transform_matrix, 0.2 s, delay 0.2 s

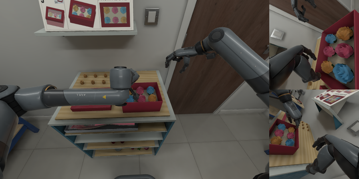R 620 -244 200, 8 15 -98, 53 83 17, 66, tips 17 5 123, 27 88 125, 6 88 125, -13 40 66. L 562 15 137, 39 29 -87, -77 62 -13, 28, tips 16 -15 123, 26 -76 125, 6 -43 72, -13 -41 63. Base. Head -2 45. Camera 132 -3 522, 71 -2 -71, -3 -100 0
right matrix: -0.845 0.527 0.085 0.620 0.534 0.832 0.150 -0.244 0.008 0.172 -0.985 0.200; gripper: 0.066; thumb: 0.017 0.005 0.123; index: 0.027 0.088 0.125; middle: 0.006 0.088 0.125; ring: -0.013 0.040 0.066
left matrix: -0.506 -0.770 0.389 0.562 -0.725 0.624 0.293 0.015 -0.468 -0.134 -0.873 0.137; gripper: 0.028; thumb: 0.016 -0.015 0.123; index: 0.026 -0.076 0.125; middle: 0.006 -0.043 0.072; ring: -0.013 -0.041 0.063
base: 0.000 0.000 0.000
head: -0.034 0.785

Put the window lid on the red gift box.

right matrix: -0.845 0.527 0.085 0.620 0.534 0.832 0.150 -0.244 0.008 0.172 -0.985 0.201; gripper: 0.065; thumb: 0.017 0.006 0.123; index: 0.027 0.087 0.124; middle: 0.006 0.087 0.125
left matrix: -0.569 -0.780 0.260 0.558 -0.788 0.608 0.101 0.062 -0.237 -0.148 -0.960 0.155; thumb: 0.016 -0.016 0.123; index: 0.026 -0.077 0.125; middle: 0.006 -0.044 0.075; ring: -0.013 -0.040 0.066
